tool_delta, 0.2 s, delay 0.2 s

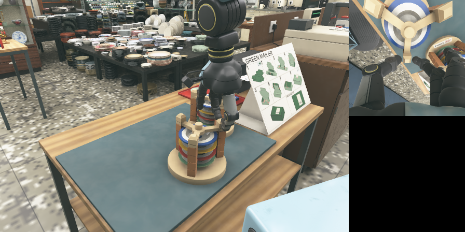R 132 317 580, 12 99 9, -24 -6 97, 27, tips 0 -26 176, 30 99 174, 0 24 178, -30 99 174. Camera 480, 0 47 88, 100 0 0

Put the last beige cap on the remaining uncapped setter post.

R497500484500500500506t500495500i500524484m500504500r500524484
